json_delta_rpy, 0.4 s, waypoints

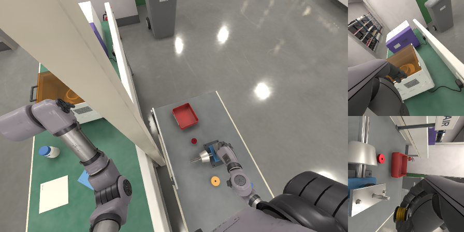R 194 -363 163, 25 -74 -62, 95 32 0, 23, tips 15 28 124, 22 66 126, 5 66 125, -12 41 58, -27 39 53. L 607 215 429, 0 0 -100, -100 0 0, 96, tips 15 12 123, 26 -105 124, 5 -106 125, -16 -106 122, -40 -102 103. Base. Head -30 66. Camera 211 -29 945, 35 -20 -91, -50 -87 0

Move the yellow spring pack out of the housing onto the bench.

{"right": {"position": {"x": -16.8, "y": -88.1, "z": -20.9}, "rotation": {"roll": -1.5, "pitch": -0.2, "yaw": -8.0}, "grip": 0.09, "thumb": {"thumb_x": 1.0, "thumb_y": 8.0, "thumb_z": -2.0}, "index": {"index_x": 0.0, "index_y": -6.0, "index_z": -2.0}, "middle": {"middle_x": 0.0, "middle_y": -3.0, "middle_z": -1.0}, "ring": {"ring_x": 0.0, "ring_y": 1.3, "ring_z": -2.0}, "little": {"little_x": -0.1, "little_y": 1.5, "little_z": -2.2}}, "left": {"position": {"x": 0.0, "y": -0.9, "z": -0.2}}, "base": {"forward": -0.2, "left": -0.1, "turn_left": 0.0}, "head": {"pan": 0.0, "tilt": -0.1}}
